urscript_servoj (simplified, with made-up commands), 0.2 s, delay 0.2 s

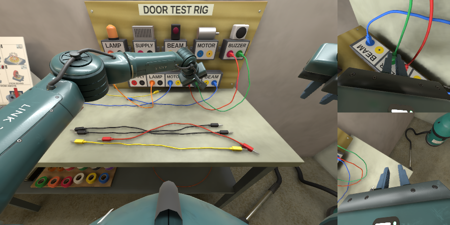R joints 150 71 -111 131 -88 112 -84, 350 -357 187, 40 -41 -82, -72 -69 0, 24. L joints 103 -6 -104 53 -90 45 -106, 652 -143 71, 56 -41 -71, 0 87 -50, 11. Torso joints 256. Base. Head 0 40. Camera 114 0 334, 77 0 -64, 0 -100 0
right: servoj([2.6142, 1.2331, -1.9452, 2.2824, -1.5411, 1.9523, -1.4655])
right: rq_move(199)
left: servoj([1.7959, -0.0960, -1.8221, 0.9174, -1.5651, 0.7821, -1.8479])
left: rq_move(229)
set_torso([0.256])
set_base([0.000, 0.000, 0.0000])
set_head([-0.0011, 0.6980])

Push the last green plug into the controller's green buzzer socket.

right: servoj([2.6128, 1.2331, -1.9462, 2.2808, -1.5426, 1.9510, -1.4669])
left: servoj([1.7808, -0.1146, -1.8192, 0.8668, -1.5630, 0.7746, -1.8793])
left: rq_move(254)
set_base([0.000, 0.000, 0.0001])
set_head([-0.0028, 0.6971])
